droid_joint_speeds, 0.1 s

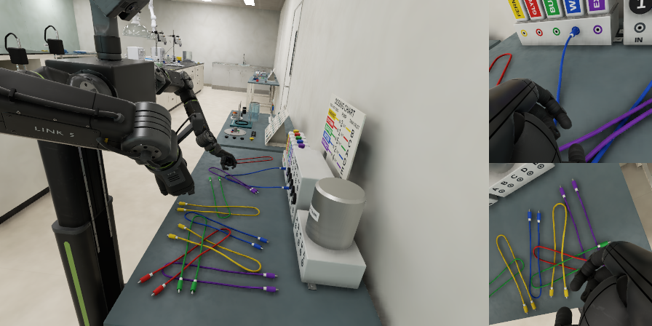R joints 26 110 -34 129 138 -57 73, 328 -253 364, -24 92 -32, 43 -19 -88, 11, tips 14 23 91, 15 56 92, 5 37 62, -8 34 55, -18 33 50. L joints 46 85 -103 112 -20 -36 157, 384 405 59, 30 -34 -89, -74 -67 0, 10, tips 14 -24 91, 14 -56 92, 5 -36 62, -8 -35 53, -18 -33 49. Torso joints 877. Base. Camera 470 -755 628, -1 91 -41, 99 6 9

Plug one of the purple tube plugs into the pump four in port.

[0.00, 0.00, -0.01, 0.00, 0.00, 0.00, 0.00, 0.87, 0.000, 0.000, 0.000, 0.000, 0.000, 0.000, 0.000, 0.000, 0.000, 0.000, 0.000, 0.000, 0.000, 0.000, 0.000, -0.02, 0.02, 0.00, -0.02, -0.06, 0.02, 0.05, 0.85, 0.000, 0.000, 0.000, 0.000, 0.000, 0.000, 0.000, 0.000, 0.000, 0.000, 0.000, 0.000, 0.000, 0.000, 0.000, 0.000, 0.000, 0.000, 0.00]
